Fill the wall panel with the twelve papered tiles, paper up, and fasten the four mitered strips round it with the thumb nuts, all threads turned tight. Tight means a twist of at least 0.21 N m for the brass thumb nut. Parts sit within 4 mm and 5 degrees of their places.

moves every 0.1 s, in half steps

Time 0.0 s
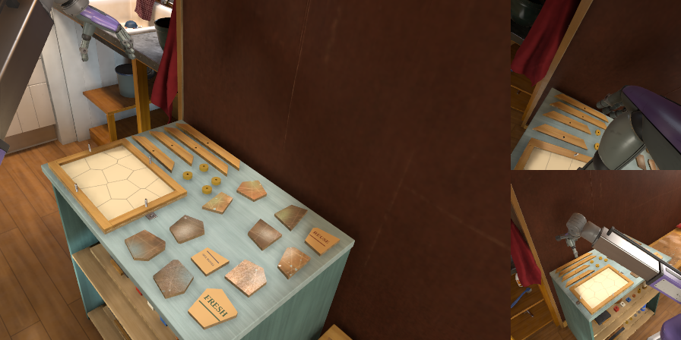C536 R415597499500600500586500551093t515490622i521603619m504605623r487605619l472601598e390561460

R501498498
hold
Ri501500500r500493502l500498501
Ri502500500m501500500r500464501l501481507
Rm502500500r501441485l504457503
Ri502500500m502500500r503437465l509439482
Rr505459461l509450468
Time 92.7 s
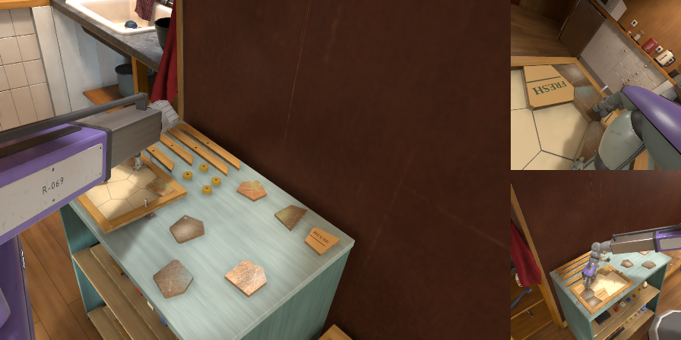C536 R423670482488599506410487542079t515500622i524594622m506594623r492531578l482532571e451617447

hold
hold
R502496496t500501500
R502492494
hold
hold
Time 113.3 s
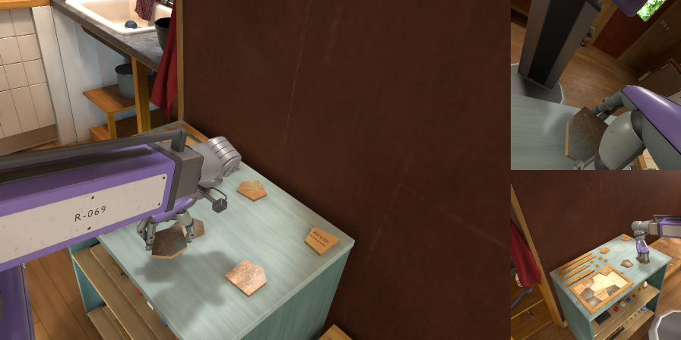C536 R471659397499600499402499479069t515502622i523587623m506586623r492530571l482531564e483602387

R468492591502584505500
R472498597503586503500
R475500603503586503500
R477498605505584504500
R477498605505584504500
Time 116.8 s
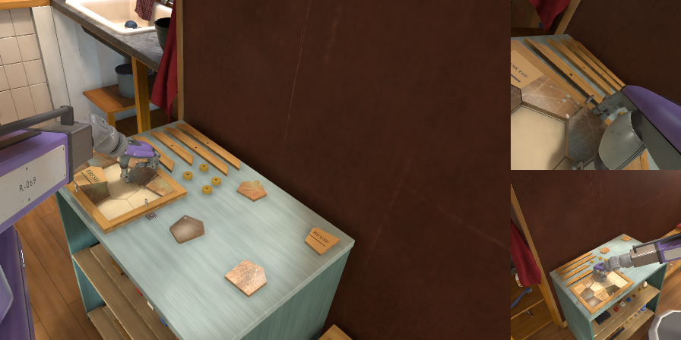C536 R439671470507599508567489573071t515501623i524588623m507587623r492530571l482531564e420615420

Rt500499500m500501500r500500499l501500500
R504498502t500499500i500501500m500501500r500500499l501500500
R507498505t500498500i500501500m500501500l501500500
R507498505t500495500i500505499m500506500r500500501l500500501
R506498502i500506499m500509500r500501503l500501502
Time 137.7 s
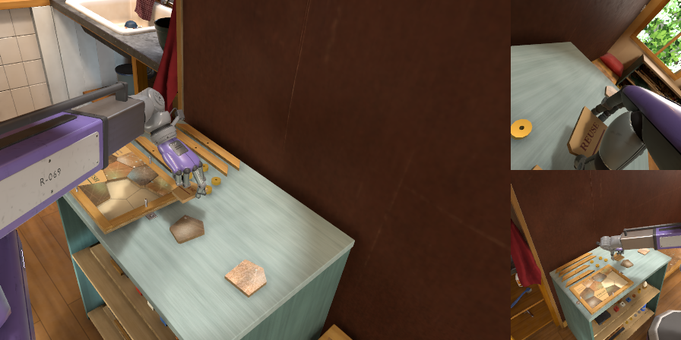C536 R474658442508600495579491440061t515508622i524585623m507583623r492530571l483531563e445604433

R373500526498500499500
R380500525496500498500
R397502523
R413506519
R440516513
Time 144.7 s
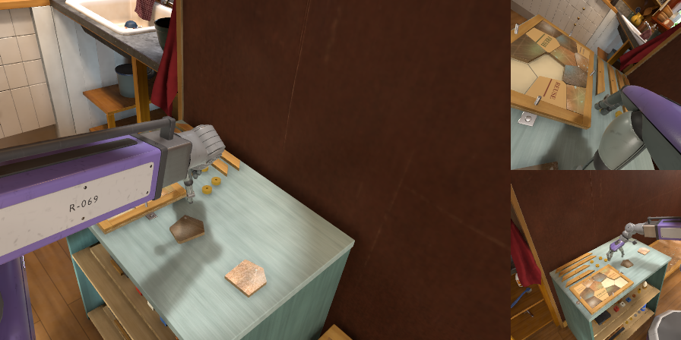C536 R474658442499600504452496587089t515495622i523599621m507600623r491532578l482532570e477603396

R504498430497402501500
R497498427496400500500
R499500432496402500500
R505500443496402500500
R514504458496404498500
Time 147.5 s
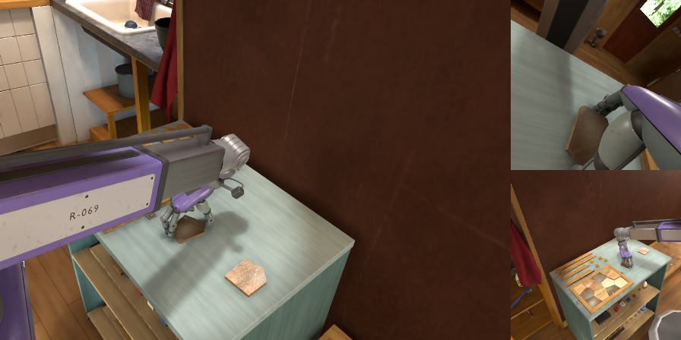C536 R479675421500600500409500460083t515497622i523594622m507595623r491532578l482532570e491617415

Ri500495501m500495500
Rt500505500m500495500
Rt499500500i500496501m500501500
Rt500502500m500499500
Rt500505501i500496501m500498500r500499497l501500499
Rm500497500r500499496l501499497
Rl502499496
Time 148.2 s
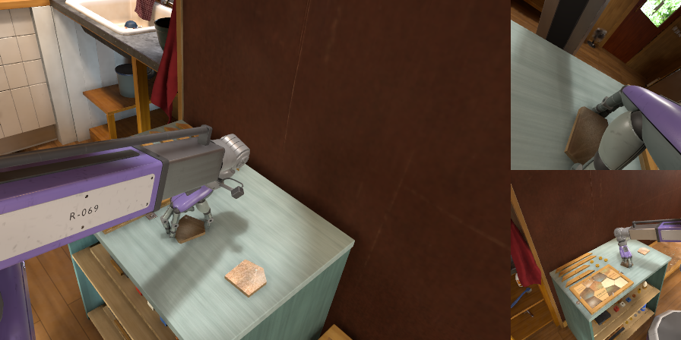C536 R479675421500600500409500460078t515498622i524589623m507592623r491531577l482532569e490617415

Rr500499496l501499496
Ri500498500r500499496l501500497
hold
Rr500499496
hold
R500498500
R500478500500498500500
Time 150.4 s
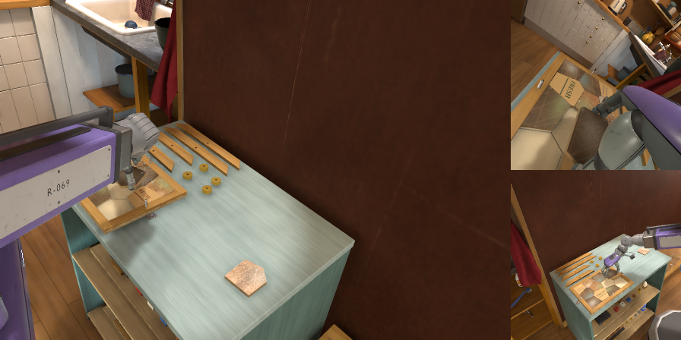C536 R433658451496600506454493588078t515498622i524589623m507592623r492530571l482531563e447603402

R456514527506542502500
R469522517504528500500
R484518506503516499500
R493508501
hold
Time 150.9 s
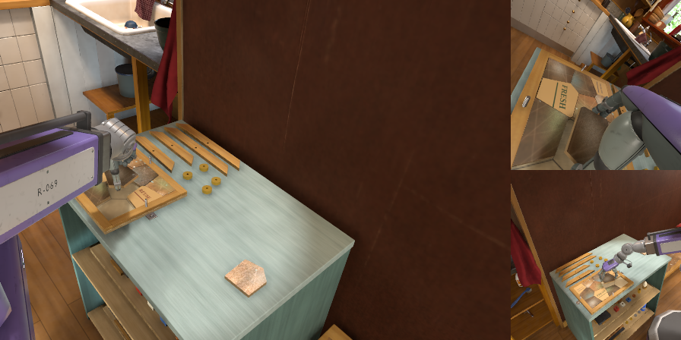C536 R427662454497600509471491595078t515498622i524589623m507592623r492530571l482531563e437606401

hold
hold
R503524499
R503548499
R503548499
R501532498
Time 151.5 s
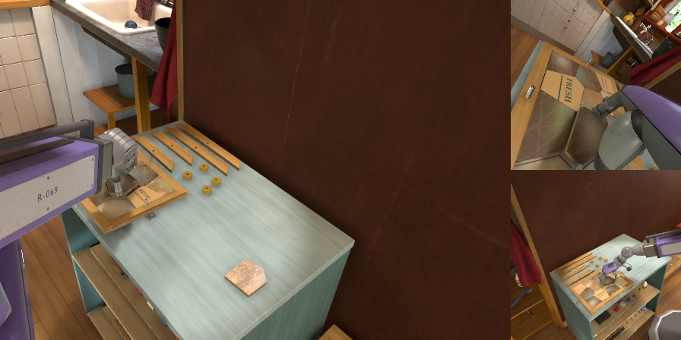C536 R427669455498600509470491595078t515498622i524589623m507592623r492530571l482531563e437612401

R501514498
hold
Rt501506500
hold
hold
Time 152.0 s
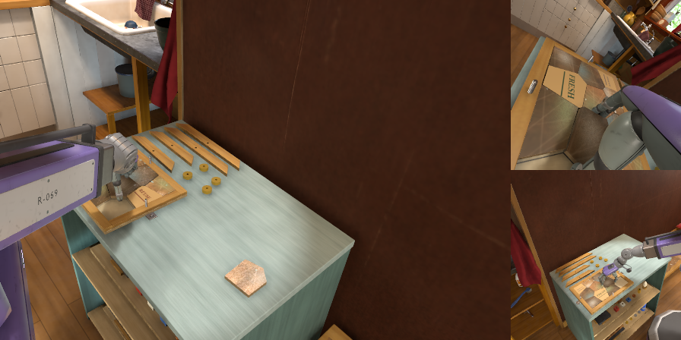C536 R427671455497600509470491595077t516499622i524589623m507592623r492530571l482531563e437614401

Rt500502500i500498500m500499500r500500499
Rt499499500i500499500m500499500r500500499l499500500
Ri500501500m500501500r500500499l500500499
Rt499498500r499500500l501500500
Ri500501500m500502500r500500501l501500500
Rt500498500i500501500
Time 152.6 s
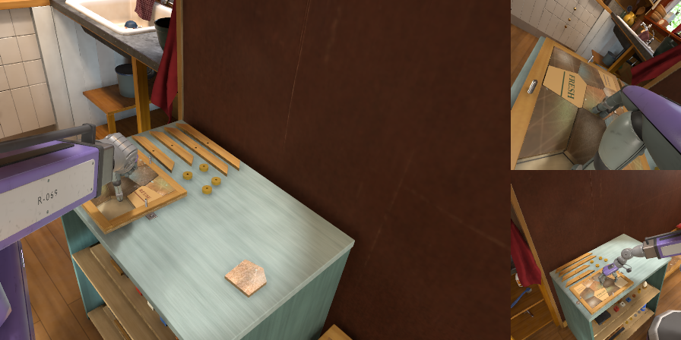C536 R427671455498600509470491595080t515497622i524591623m507594623r491530571l482531563e437614401

Rt500497500i500506499m500506500r500501502l500501502
Rt500498500i500507498r500501503l500501505
Rl500501506
Rt500501500i500504499r500501503
Rr500501503l500501504
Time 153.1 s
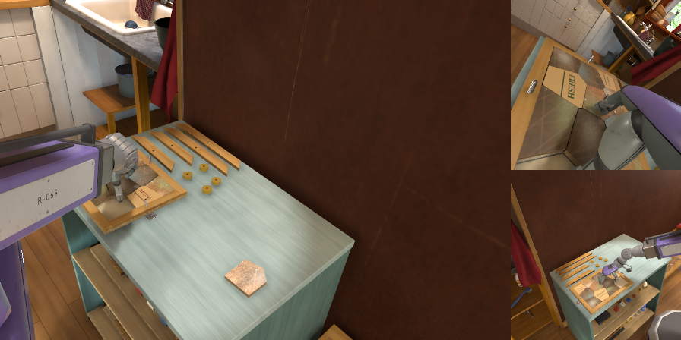C536 R427671455498600509470491595089t515495622i524598621m507599623r491531577l482532569e437614401

Rl500501502
R502498501l500501502
R501498503
R500498504
R498498504
R499496502
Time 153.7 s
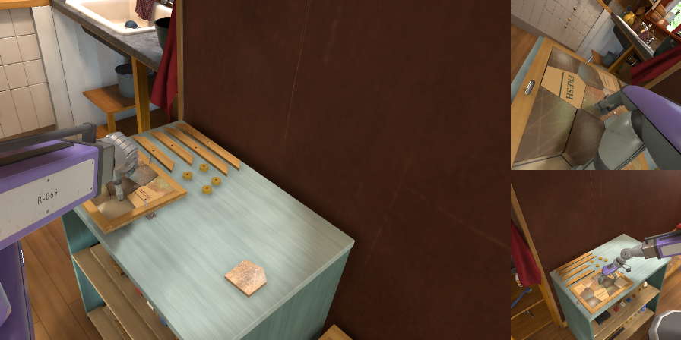C536 R427671456498600509470491595089t515495622i524599621m507599623r491532578l482533570e437614402

R502494496
R502494494
R502496494
hold
hold
hold
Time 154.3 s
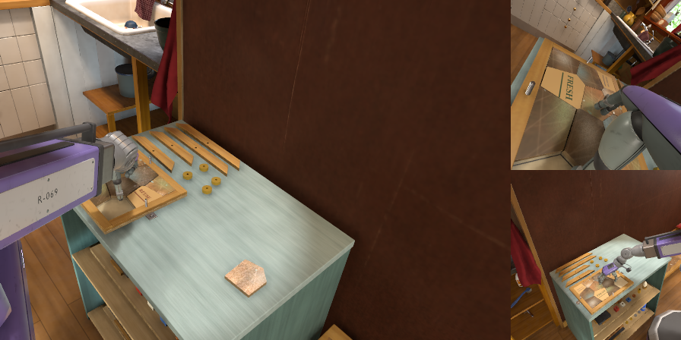C536 R427670455498600509470491595089t515495622i524599621m507599623r491532578l482533570e437614402

R499474497t500503500i500497501m500497500
R503450497500498500500i500498500m500498500
R525436491500494500500t500512501i500494501m500494500r500499497l501499498
R555442484500492500500t500501500i500499500m500499500r500499500l500500501
R587462474498488499500t500505500i500497500m500497500r500500499l501500500
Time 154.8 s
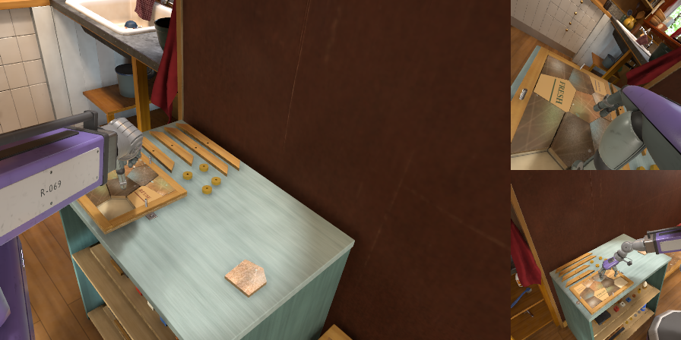C536 R432660454497600509467491594077t515503623i524594622m507595623r492531577l482532569e442605400

R607484463498486499500t500496499i500502500m500502500r500500501l500500502
R614498449496484498500
R610500436496484498500l500500501
R608500427496484498500
R605500423496484498500t500499500
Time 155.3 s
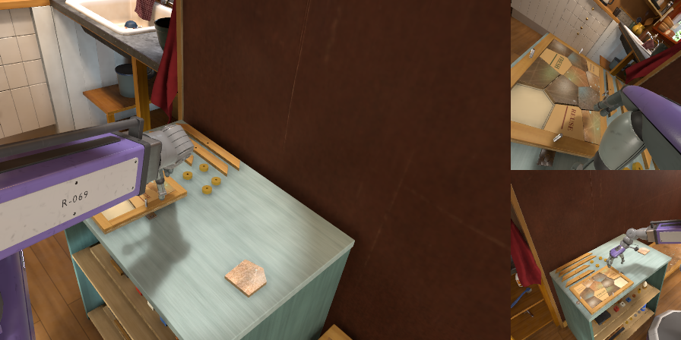C536 R459658441497600507455493589083t515499622i524596621m507597623r492531578l482532570e465603393

R603500422496484498500
R603498422496484498500
R600500419494484498500
R597500416494484498500
R593500411495484496500
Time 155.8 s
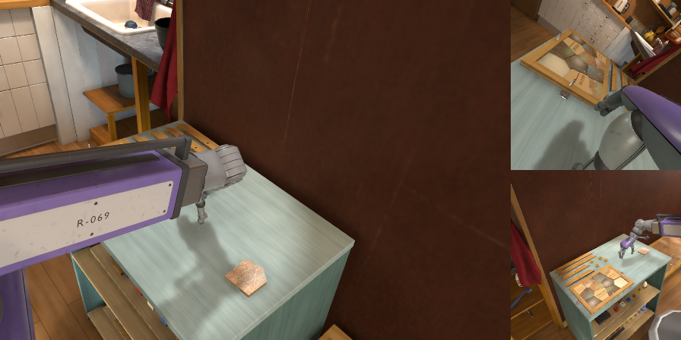C536 R484658422497600504443495582083t515499622i524596621m507597623r492531578l482532570e488603380

R590500408495484496500
R585500404494484498500
R582500405494484498500
R582500411496484498500
R581504422497486497500
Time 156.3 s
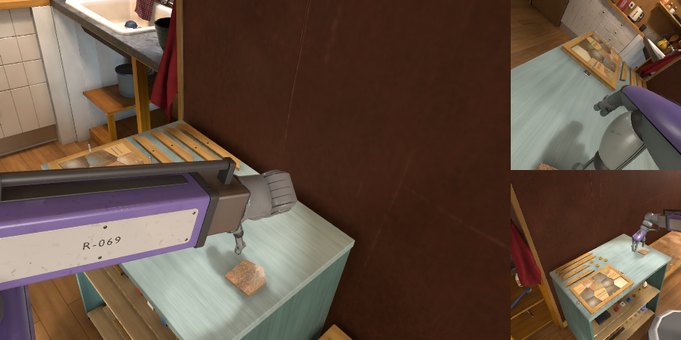C536 R505658399499600502433497574083t515499622i524596621m507597623r492531578l482532570e507602366

R575516437497488497500
R560530452494490498500
R539538471496492498500
R520536485
R508524492
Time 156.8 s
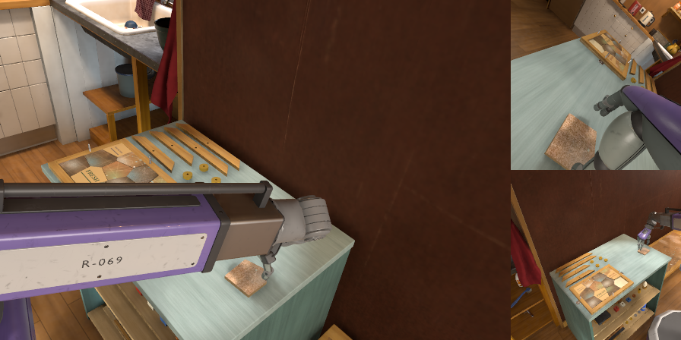C536 R518665389500600501427499568083t515499622i524596621m507597623r492531578l482532570e520608360

hold
hold
hold
hold
hold
R498522499
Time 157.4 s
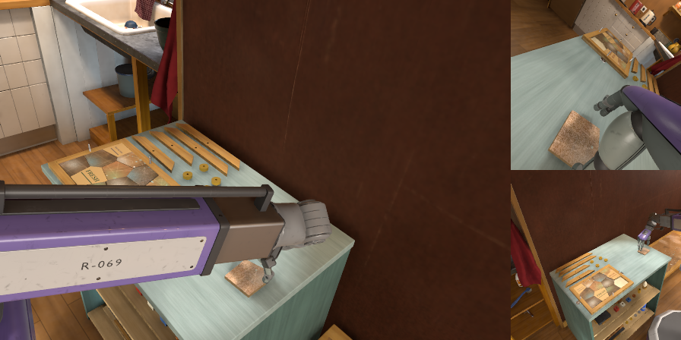C536 R518666388500600500427500568083t515499622i524596621m507597623r492531578l482532570e520609360

R498544499
R498546499498500499500
R499530497
R499514497
hold
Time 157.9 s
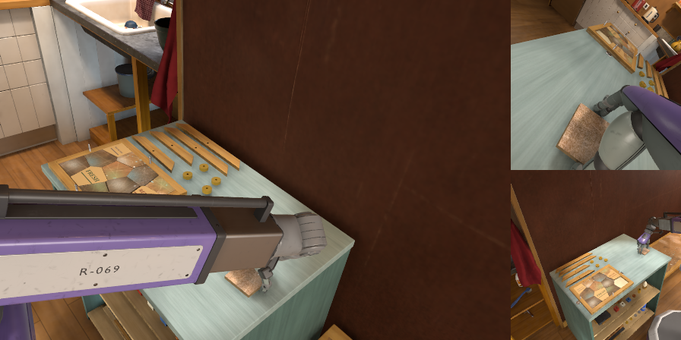C536 R518675388500600500427501568083t515499622i524596621m507597623r492531578l482532570e520616361

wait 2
Rt500503500i500497501m500497500
Rt500505500i500495501m500495500
hold
Rt500504500i500496501m500495500
Rt500504500i500495501m500495500
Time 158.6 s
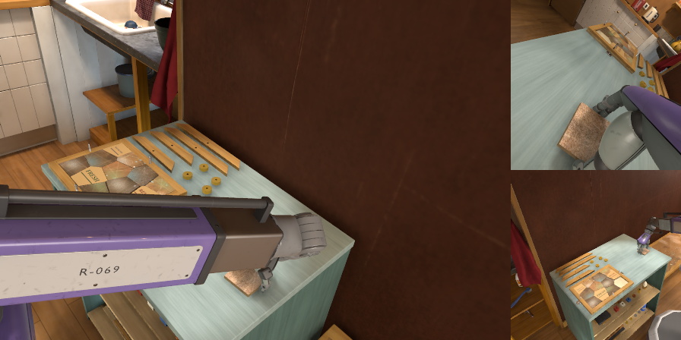C536 R518675388500600500427501568075t515502622i524592622m507593623r492531578l482532570e520616360

Rt500499500i500496501m500495500
Rt500503500m500499500r500500499
Rt500505500i500497500r500499496l501500497
Rl501499497
Rm500499500r500499496l501499496
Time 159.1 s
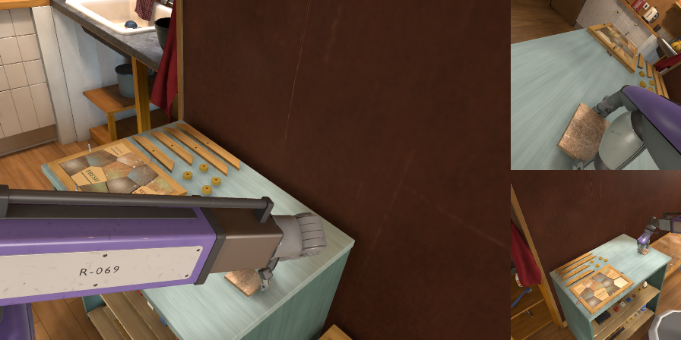C536 R518675388500600500427501568073t515503622i524590622m507592623r492531576l482532568e520616360

Ri499496501r500499496l501500497
hold
Rr500499496l501500498
hold
hold
hold
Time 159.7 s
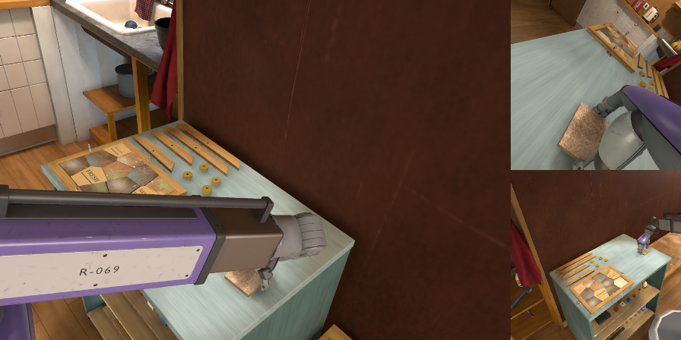C536 R518675388500600500427501568073t515503622i523590623m507592623r492529572l483531564e520616360

R500476500
R496452500
R478430510502490501500
R456426522502480501500
R428438536500466500500
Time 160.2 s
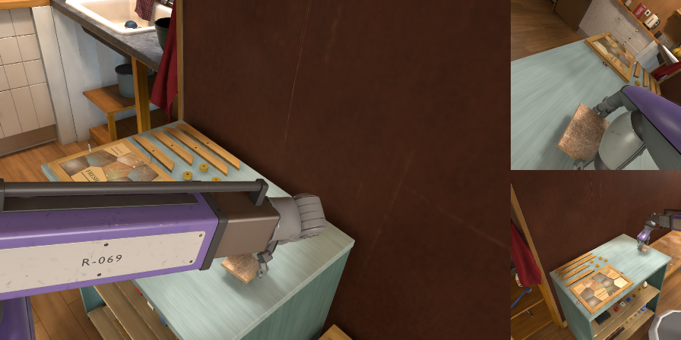C536 R514663391500600500423500564073t515503622i523590623m507592623r492529571l483531564e517606363

R408460547500456500500
R396480555499448502500
R390494557499446502500
R390500557501446503500
R391500556501448503500
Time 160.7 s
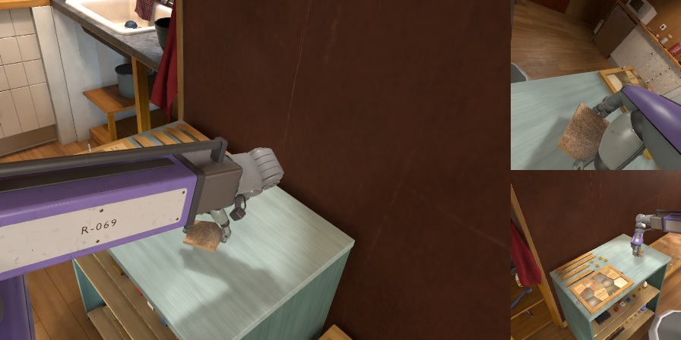C536 R489658404501600500404501527073t515503622i523590623m507592623r492529571l483531564e499602383

R390500557501446503500
R390498557502446501500
R390500557502446501500
R390500557501448503500
R390500559501448503500
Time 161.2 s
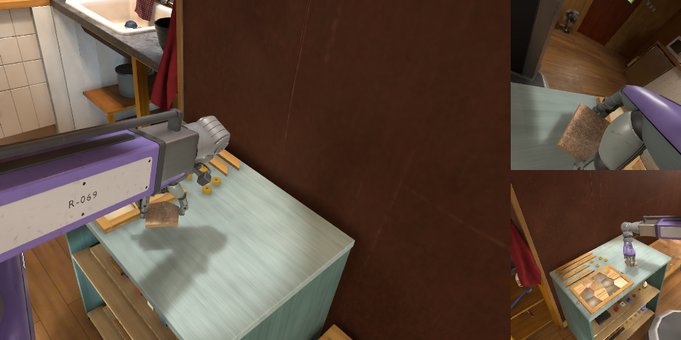C536 R462658418501600500402501481073t515503622i523590623m507592623r492529571l483531564e476602405

R392498558499448502500
R396498555499450502500
R404500550501454503500
R418502543501460503500
R430504535502466501500
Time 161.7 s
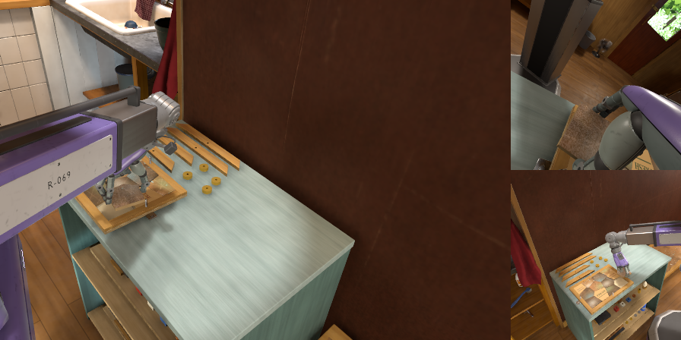C536 R437658431500600500417500444073t515503622i523590623m507592623r492529571l483531564e452602426

R453514523500476500500
R470522513501486503500
R487518505501494503500
hold
hold
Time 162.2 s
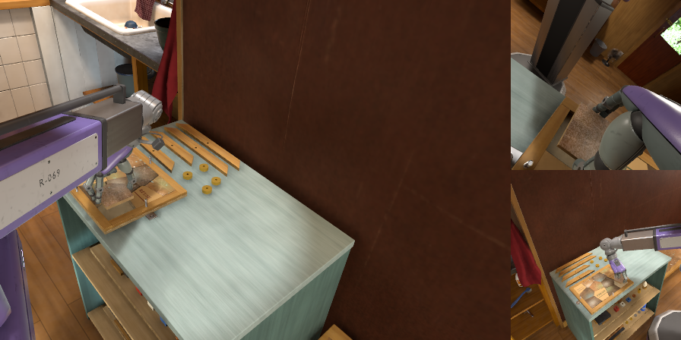C536 R430662435500600500425500434073t515503622i523590623m507592623r492529571l483531564e444606432

hold
R503520497
R503538497
R503542497
R501528498
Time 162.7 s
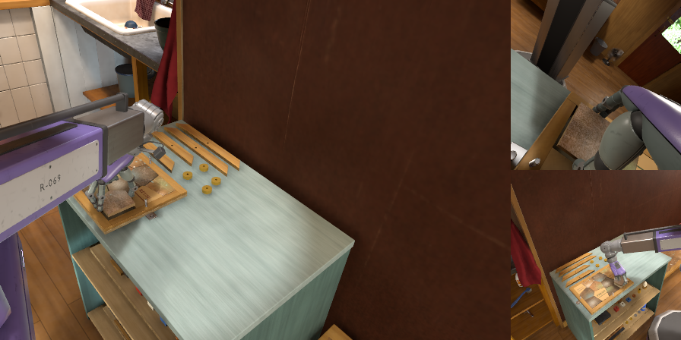C536 R430669435500600500425500434073t515503622i523590623m507592623r492529571l483531564e445611432

R501512498
hold
R501500498t499504500i501497500m499498500r500500498
hold
hold
Rt500502500i500498500m500499500r500500499
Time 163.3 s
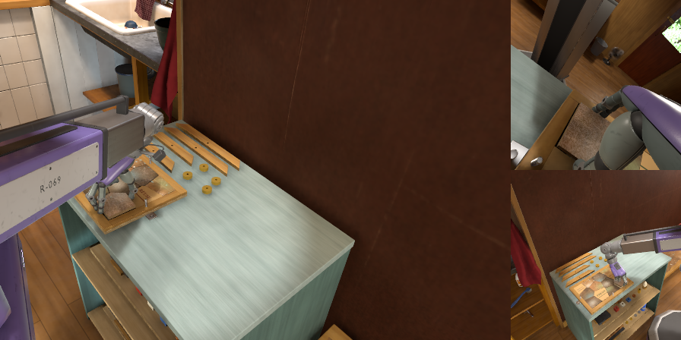C536 R430670435500600500425500434073t514503622i524590623m506592623r492529571l483531564e445612432

Rt501500500i499500500m501500500r500500501
Rt501499500i499501500m500501500
Rm500501500
Rt500499500i500501500m500502500r500500499
Rt500498500i500502500r500500499
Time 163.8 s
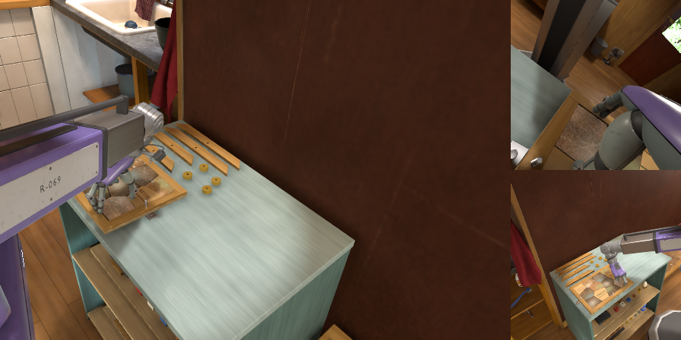C536 R430670435500600500425500434076t515502622i524592622m506593623r492529572l483531564e445612432

Ri500503499m500502500r500500501l500500502
Rr499501503
Rl499501504
Rr499501503l500502504
Rr500501503
hold
Rl500500502
Rr500500501
hold
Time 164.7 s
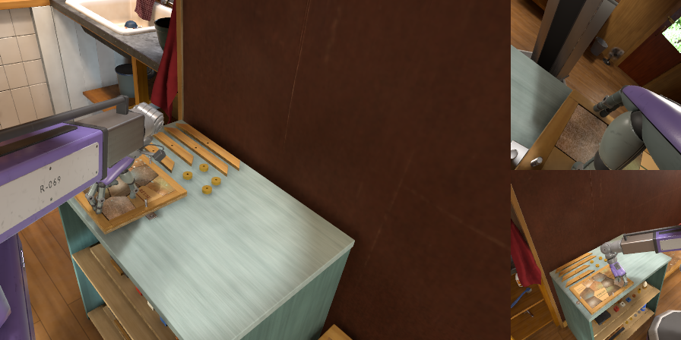C536 R430670435500600500425500434080t515500622i524594622m506595623r492531578l482532569e445612432

R501494498t500502500i500498500m500498500l500500501
R501472498t500505500i500495501m500495500l500500501
R502450501500506500500t500509500i500492501m500491500
R507440520500526500500t500511500i500490501m500490500
R513446545500552500500t500510500i500489500m500489500
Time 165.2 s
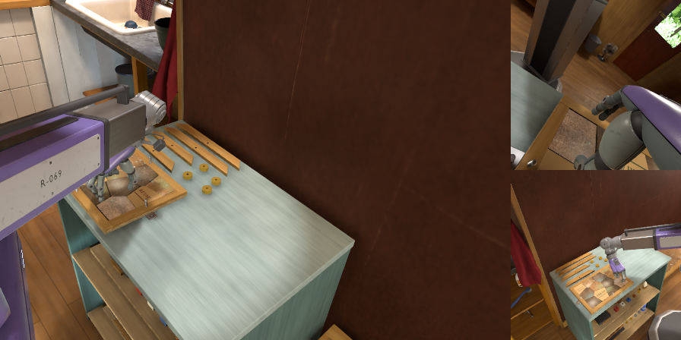C536 R431661437500600500418500443061t515509622i523585623m506585623r492531578l482532570e446606432

R521468568500574500500t500508500i500489500m500489500
R524486580500590500500t500506500i500496500m500495500
R526498585500596500500t500505500i500496500m500495500
R526500587502598501500t500506500i500497500m500497500
R525498585503596499500t500499500m500496500r500500499
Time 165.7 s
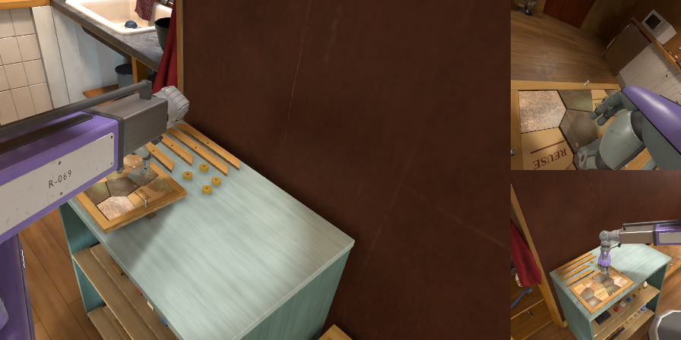C536 R437658458500600499401500515042t515519622i523576623m506576623r492531578l482532570e458603434

R526498585503596499500t501509498i500491499m500491498r500499497l501500498
R526498585503598499500t500498500i500499500m500499500r500500499l500500501
R526500587503596499500t500501500
R524498586503598499500t499499501m500504501r500501501
R525498585503596497500
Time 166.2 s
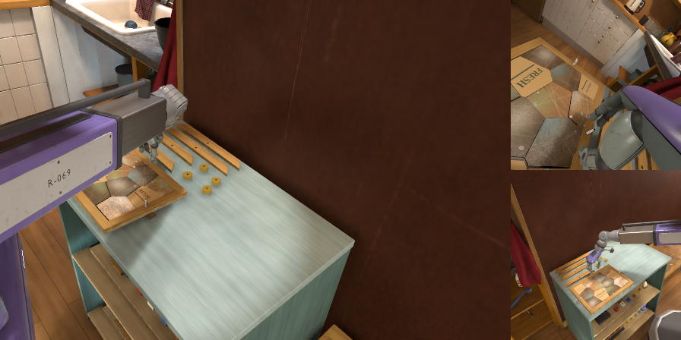C536 R443658479499600498444501583039t515520622i523574623m506574623r492531578l481532571e457602435

R525498585505596498500
R524498586503596497500
R524498586503598497500
R524498586503596497500
R523498584503592497500
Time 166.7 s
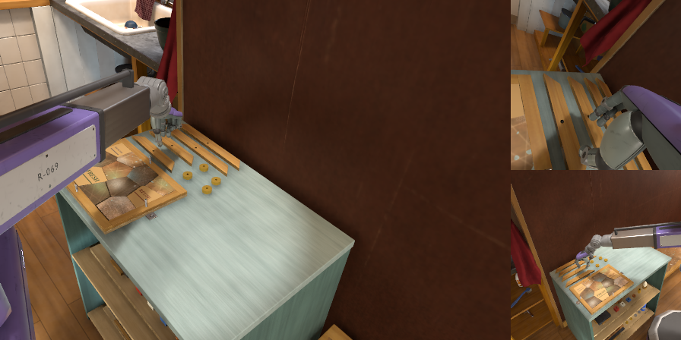C536 R450658501499600499522501597038t515521622i523574623m506574623r492532578l481532571e445603446

R523502579503588497500
R519514567502576496500
R515526556502564496500
R511536540501546498500
R506536522501526498500
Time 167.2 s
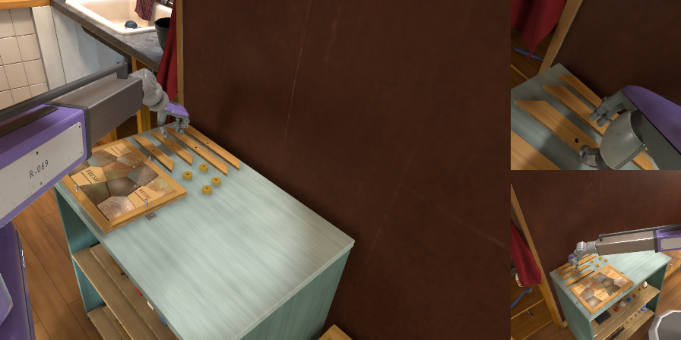C536 R453664515499600500570501572038t515521622i523574623m506574623r492532578l481532571e435607467

R504524506501512498500
hold
hold
hold
hold
R498520499
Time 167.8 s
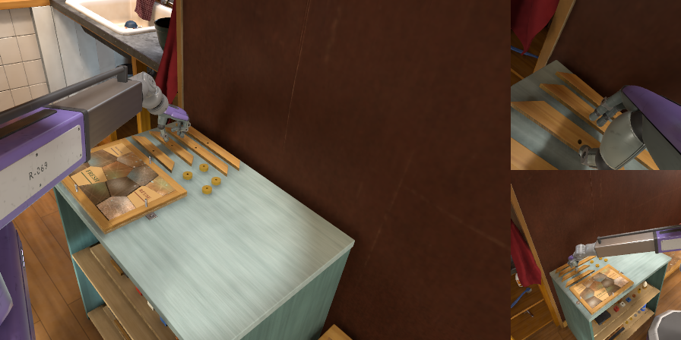C536 R454666515500600500572500570038t515521622i523574623m506574623r492532578l481532571e434610469

R498542499500498500500
R498544499
R499528497
R499512497
hold
